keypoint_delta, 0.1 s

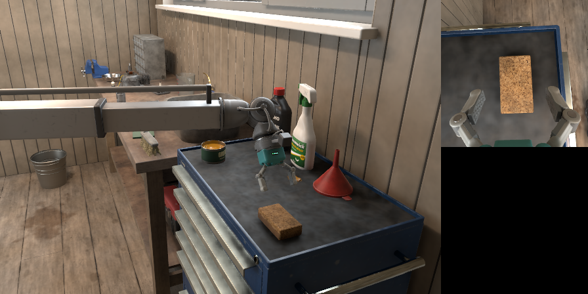R 145 438 798, 23 81 -55, -92 0 -39, 70. Camera 541, 0 38 92, 100 0 0

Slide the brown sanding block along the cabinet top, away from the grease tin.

done
